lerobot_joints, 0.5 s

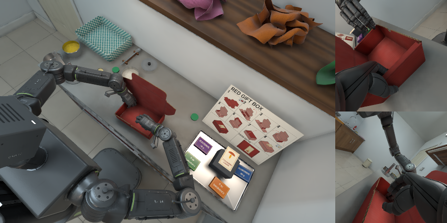R joints 52 57 -76 112 127 -37 -73, 397 -62 106, -1 49 -87, -1 87 49, 26, tips 13 20 104, 18 58 105, 3 59 105, -10 59 103, -23 61 92. L joints 63 42 -84 98 83 -60 -37, 461 109 26, 0 21 -98, -1 98 21, 5, tips 14 -31 105, 21 -49 107, 3 -48 107, -11 -63 100, -23 -64 92. Torso joints 685. Base. Camera 206 -308 967, 37 19 -91, 61 -79 8
{"right_j1.pos": 52.0, "right_j2.pos": 56.6, "right_j3.pos": -76.1, "right_j4.pos": 112.3, "right_j5.pos": 126.7, "right_j6.pos": -36.9, "right_j7.pos": -73.2, "right_grip.pos": 32, "right_thumb_x.pos": 12.6, "right_thumb_y.pos": 19.9, "right_thumb_z.pos": 104.2, "right_index_x.pos": 17.9, "right_index_y.pos": 58.5, "right_index_z.pos": 105.1, "right_middle_x.pos": 3.4, "right_middle_y.pos": 58.8, "right_middle_z.pos": 104.7, "right_ring_x.pos": -10.0, "right_ring_y.pos": 59.0, "right_ring_z.pos": 102.5, "right_little_x.pos": -23.0, "right_little_y.pos": 61.1, "right_little_z.pos": 91.9, "left_j1.pos": 62.9, "left_j2.pos": 41.8, "left_j3.pos": -83.7, "left_j4.pos": 98.3, "left_j5.pos": 83.1, "left_j6.pos": -60.5, "left_j7.pos": -37.3, "left_grip.pos": 6, "left_thumb_x.pos": 14.0, "left_thumb_y.pos": -31.3, "left_thumb_z.pos": 104.8, "left_index_x.pos": 21.1, "left_index_y.pos": -49.1, "left_index_z.pos": 106.6, "left_middle_x.pos": 3.0, "left_middle_y.pos": -48.3, "left_middle_z.pos": 106.9, "left_ring_x.pos": -11.0, "left_ring_y.pos": -63.1, "left_ring_z.pos": 100.3, "left_little_x.pos": -23.3, "left_little_y.pos": -63.7, "left_little_z.pos": 91.7, "t1.pos": 685.1, "forward.pos": 0.0, "left.pos": 0.0, "turn_left.pos": 0.0}

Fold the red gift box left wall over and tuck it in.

{"right_j1.pos": 50.0, "right_j2.pos": 56.6, "right_j3.pos": -75.3, "right_j4.pos": 112.6, "right_j5.pos": 128.0, "right_j6.pos": -35.8, "right_j7.pos": -75.1, "right_grip.pos": 32, "right_thumb_x.pos": 14.7, "right_thumb_y.pos": 20.4, "right_thumb_z.pos": 104.7, "right_index_x.pos": 17.9, "right_index_y.pos": 60.5, "right_index_z.pos": 105.6, "right_middle_x.pos": 3.4, "right_middle_y.pos": 58.8, "right_middle_z.pos": 104.7, "right_ring_x.pos": -10.0, "right_ring_y.pos": 59.0, "right_ring_z.pos": 102.5, "right_little_x.pos": -23.1, "right_little_y.pos": 61.2, "right_little_z.pos": 91.9, "left_j1.pos": 62.6, "left_j2.pos": 41.7, "left_j3.pos": -83.8, "left_j4.pos": 98.0, "left_j5.pos": 83.1, "left_j6.pos": -60.4, "left_j7.pos": -37.7, "left_grip.pos": 1, "left_thumb_x.pos": 15.1, "left_thumb_y.pos": -51.2, "left_thumb_z.pos": 96.4, "left_index_x.pos": 18.4, "left_index_y.pos": -36.8, "left_index_z.pos": 101.9, "left_middle_x.pos": 3.7, "left_middle_y.pos": -39.0, "left_middle_z.pos": 102.8, "left_ring_x.pos": -11.1, "left_ring_y.pos": -63.5, "left_ring_z.pos": 100.3, "left_little_x.pos": -23.3, "left_little_y.pos": -63.9, "left_little_z.pos": 91.7, "t1.pos": 684.9, "forward.pos": 0.0, "left.pos": -0.1, "turn_left.pos": 0.0}
